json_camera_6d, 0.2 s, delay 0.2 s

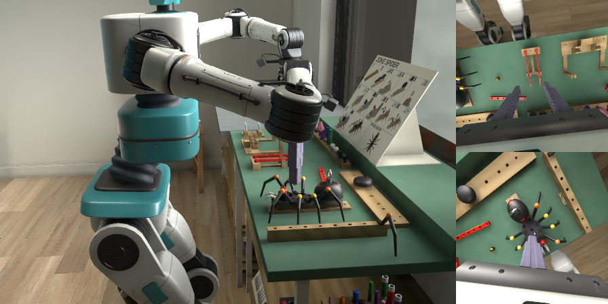R 166 66 1124, 2 95 31, -62 26 -74, 0. L 187 -82 1393, 2 95 31, -7 -31 95, 64. Base. Camera 497, -2 -95 -31
{"right": {"position": [0.166, 0.066, 1.124], "rotation": [0.786, 0.176, -0.593, -0.618, 0.259, -0.742], "gripper": 0.000}, "left": {"position": [0.187, -0.082, 1.393], "rotation": [-0.997, 0.044, -0.060, -0.071, -0.311, 0.948], "gripper": 0.064}, "base": [0.000, 0.000, 0.000]}

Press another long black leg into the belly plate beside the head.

{"right": {"position": [0.166, 0.088, 1.131], "rotation": [0.786, 0.172, -0.594, -0.618, 0.260, -0.742], "gripper": 0.000}, "left": {"position": [0.187, -0.082, 1.393], "rotation": [-0.997, 0.044, -0.060, -0.071, -0.311, 0.948], "gripper": 0.064}, "base": [0.000, 0.000, 0.000]}
